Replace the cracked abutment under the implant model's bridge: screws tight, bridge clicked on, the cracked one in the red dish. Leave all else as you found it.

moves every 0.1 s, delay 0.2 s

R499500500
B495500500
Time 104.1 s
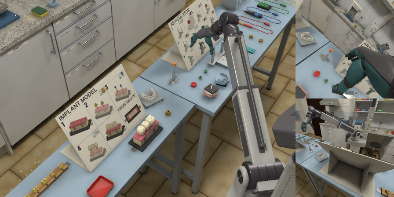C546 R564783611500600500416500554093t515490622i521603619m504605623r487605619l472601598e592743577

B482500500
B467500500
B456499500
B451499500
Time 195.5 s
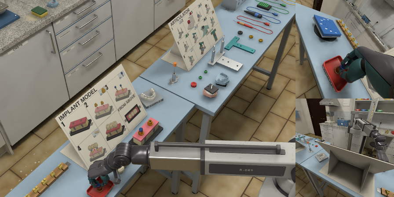C546 R446827443501600500400501510012t515534622i524564623m506558623r492531578l482532570e498774442

Rt501508497i499496499r500499496l502499496
Rt500508497i499493498m500496498r500499496l502499496
Ri499492498r500499496l502500496
Rt501509497r500499496l501499496
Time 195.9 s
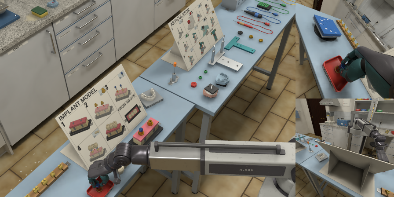C546 R446827443501600500400501510008t516539621i523566623m506556622r492530575l483531566e498774442

Rr500499496l501499496
R500499501t501510496r500499496
R500494501i499492499r500499496l500500498
R500489501t501511496i499492498m499497499r500499496
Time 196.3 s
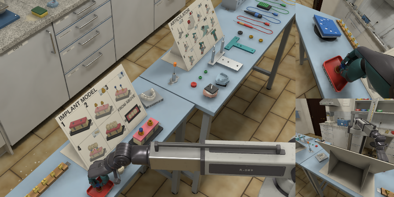C546 R446827443501600500400501510007t515539621i524566623m506555621r492528570l484530561e498774442

R500484501500499500500i499491498m499496499r500500496l500501499
R500480501t501512496l500501499
R500475501500498500500t502509497m500499500l500501499
R501470502500497500500t502504499i499494499r500500497l500501499
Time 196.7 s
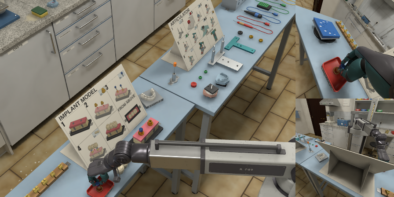C546 R446822443500600500400500509005t515539621i524566623m506554621r492528567l483530558e498768442

R503461505500494500500
R507457511500492500500t503506498i498492498m500499499r499501498
R516468525499491500500t503508497i498491498m500498499
R525483538499491500500t503510496i498490498m500498499r500501498
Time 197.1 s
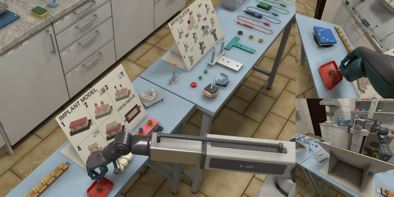C546 R447807445500600501400500502005t514539621i524566623m506553621r492528564l483531556e499755446

R530493545500492500500t503512495m500498499
R532498546500492500500t503513494i498488497m500498499
R532500547500492499500
R531500547500492499500t503513495i498487497m500497500
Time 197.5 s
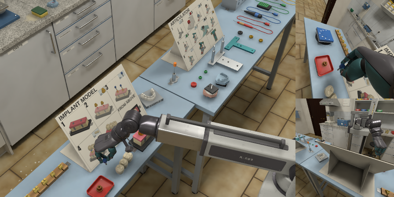C546 R457800461500600500401500489004t515540621i524566623m506551620r492529564l483531556e510751463

R531500547500492499500
R532500547500493500500
R532500547500493500500t503514495m500497498
R531501546500492499500
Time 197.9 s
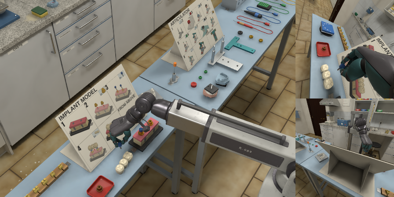C546 R471800481500600500403500477003t515540621i524566623m506550621r492529564l483531556e521751483

R531501546500492499500
R531500546500492499500
R531500546500493499500
R530501545500493499500
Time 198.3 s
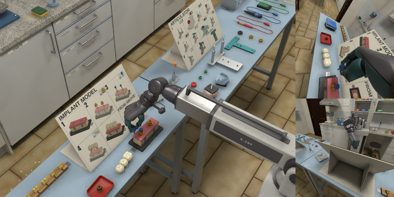C546 R485800501500600500406500466003t515540621i524566623m506549620r492529564l483531556e531751502

R525506537500494499500
R518511527500495499500
R509513515t503511495m500499499
R502512506t503509497i498489498m500500501
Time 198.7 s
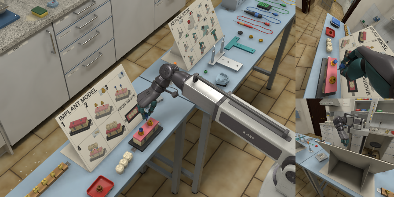C546 R497802518500600500410500456003t515540621i524566623m506549620r492529564l483531556e539753518

R500507501
R499502500501500500500m500499500
Rt503509497i499491498
Rt502507497i499493498m500502500
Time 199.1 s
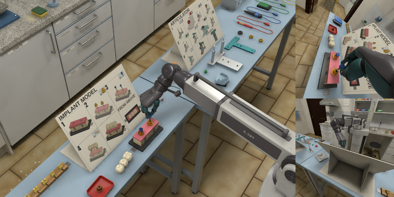C546 R499806520500600500411500455003t515539622i524566623m506549621r492529564l483531556e539756519

Rt502505498i499494499m500503501r499500500l501500502
Rt502504499l501500503
Rt502508498i498490498m500499500
Rt502509497l501500501
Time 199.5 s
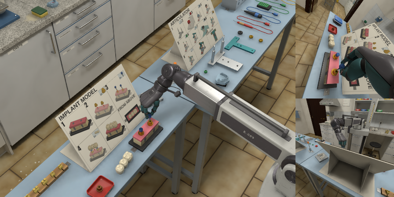C546 R499806520500600501411500455004t515539622i524566623m506550621r492529564l483531557e539756519

Rr500500498
Rt502508497i499493498m500501500
Rt502506498i500494499m500501501
R500501500m500501501r500501499l500500502
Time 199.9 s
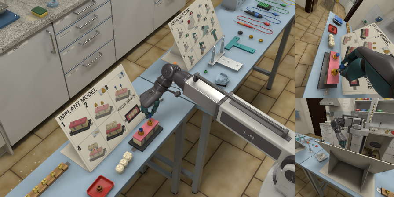C546 R499806520500600501411500455004t515538622i523565623m506550621r492529565l483531557e539756519

Rt502507497i499491498
Rt501506498i499493499
Rt501505498i499494499r499500500l501500502
Rr499500501l501500503
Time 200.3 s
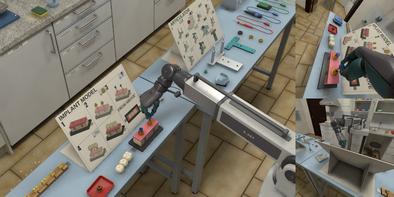C546 R499806520500600501411500455004t515538622i524565623m506550621r492529565l483531558e539756519

R500500502499500500500t501504499i499495499m500501500r499500502l501500504
R501501503497500501500r500500502
R501502504495500501500r500500502l501500503
R501502506495500501500m500502501l501500503
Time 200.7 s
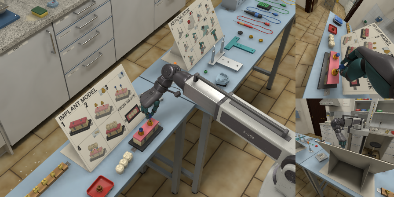C546 R499806520500600499411500455005t515538622i525565623m506550621r492529568l483531561e539756520

R501503505496500501500r500500501
R501504502497500501500t501504499i499497500r500500501l500501502
R500505501l500501503
R500505501r499500501
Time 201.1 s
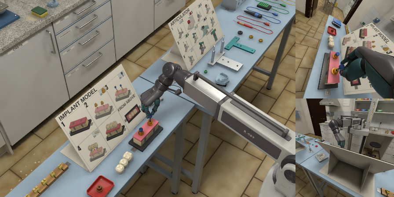C546 R499807522498600493411495455006t515538623i525565623m506551622r492530571l483531563e540759524

R500504501r499501501
Rt501503499m501502501r500501502l501500502
Rl501500502
Ri499498500r500500501l501500502
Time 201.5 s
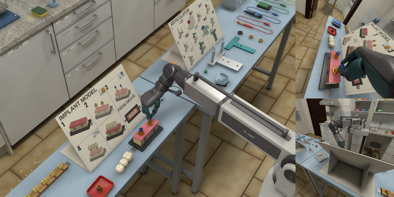C546 R499809522498600492411495455006t515537623i524565623m506551622r491530573l482531565e540760524

hold
Rr500500501l500501502
hold
R499502500m499500500
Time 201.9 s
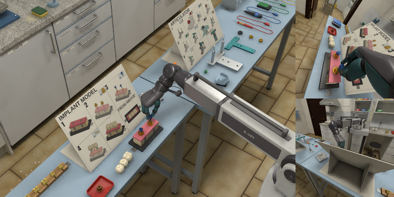C546 R499809522498600492411495455007t515537623i524565623m506552622r492530575l482531567e540760524

R499505500i500496499m500501500r500500499l501500500
R500507501t501504499r500500498l501500499
R500508501t501505498i499495499m500499500r500499497
R500508501t501506498r500499496l501500498
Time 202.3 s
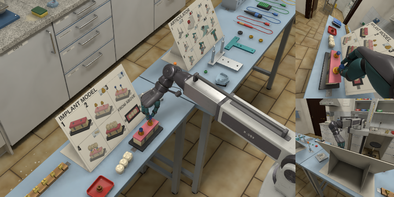C546 R499810522498600492411495455007t515537623i524565623m506553622r492531576l482532568e540762524

R500506501t502509497i499493499m500498499r500499496l501500497
R500504501t502507498i499494499r500499496l501499496
Rt501505499r500499496
Rt501503499i499494499m500501500l501500499
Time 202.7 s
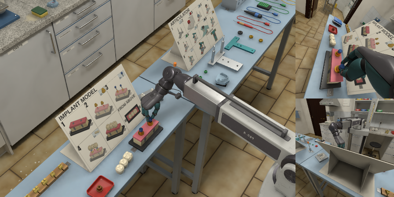C546 R499813522498600492411495455005t515539622i524566623m506551622r492530572l483531564e540764524

Rr499500498
Rr499501499
Rl500500501
hold
Rt501502499i500497499
R500501501t500500501i500499500r500499500l501500500
Rt500499500i500501500m500501500
Rt500499500
Rt500499499i500501500m500502500
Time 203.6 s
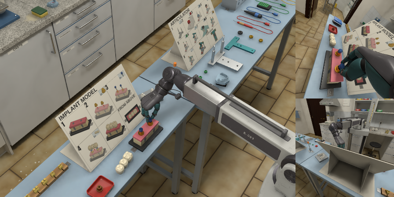C546 R499814522498600492411495455008t515538622i525568624m506553622r492529570l483531562e540764524

Rt500498500i500501500m500502500
Rt500495500i499505499m500506500
Rt500490500i499507499m500512501r500501503l500500503
Rt500490500m500513501l500500505
Ri500502499m500509501r500501503
Ri500499500r500501503l500500504
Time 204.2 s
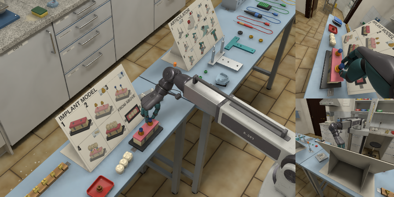C546 R499814522498600492411495455022t515531622i524574623m506563622r492529572l482531564e540764524

Ri500497500m500502500r500501503l500501502
Ri500498500m500501500r499501503l500502504
R500500500500498500500i500495500m500499500
R499500500501495500500t501505499i500499500l500501502
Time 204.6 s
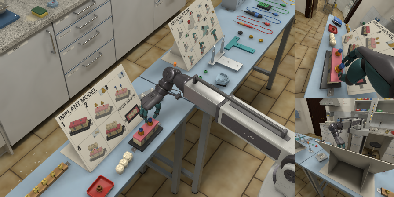C546 R499814522498600492411495455030t514526622i524573623m506569623r492531577l482531568e540764524

R499500500502492500500t501512497i499496500m500495499r500499497l501500499
R500500499502489500500t500499500i500498500m500501500r501500500l500500501
R500499499501487500500m500502500
R499499499502485500500t500494501r500500501
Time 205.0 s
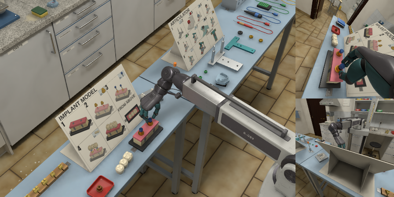C546 R499814521499600494417496445020t515533621i523569623m506566622r491531577l482532569e538764525

R499500499502484500500
R500500499502484500500
R500500499502484499500
R499500498502485499500
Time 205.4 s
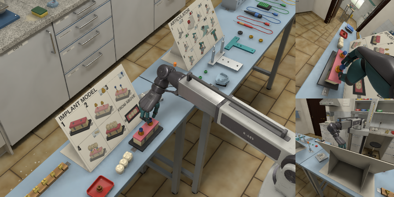C546 R499814521499600497432498427027t515527622i524568623m506569623r491531578l481532571e533763528

R499499499502488500500
R500499500501491500500
R500500500500495500500
R500500500500497500500
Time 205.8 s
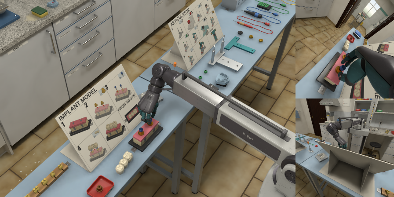C546 R499813520500600500447500415027t515527622i524568623m506569623r491531578l481532571e528762529

hold
hold
Rt500501500i500498500m500499500
Rt500505500i500495500m500496500
Ri500495500
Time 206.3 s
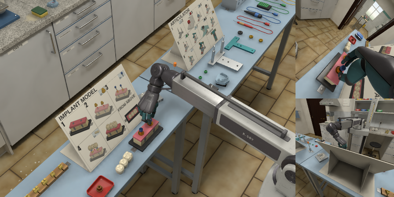C546 R499813520500600500449500414026t515527622i524568623m506569623r491531578l481532571e528762529

Rt500504500i500495499m500496500
Rt500503500i500495499m500496500
Rt500503500m500496500
Rt500503500i500502500m500496500
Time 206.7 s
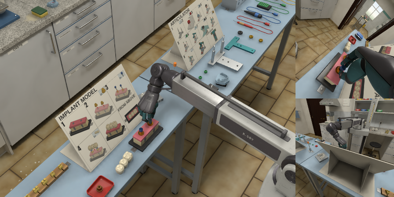C546 R499813520500600500449500414016t515532622i524562623m506564623r491531578l481532571e528762529

Rt500504500m500501500
Rt500502499i499500500m500499499
Rt501508497i499496500m500495498r500499497l501500498
Ri499495499m500493498r500499496l502499496
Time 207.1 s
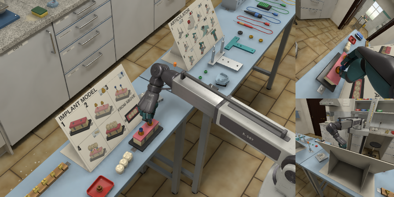C546 R499813520500600500449500414014t515535622i524564623m506563623r491531578l481532571e528762529

Rt501509497r500499496
Rt501511496i499495499m499493498r500499496l502500496
R500500501t501513495i499494499m499492497r500499496l502500496
Rr500499496l501500496
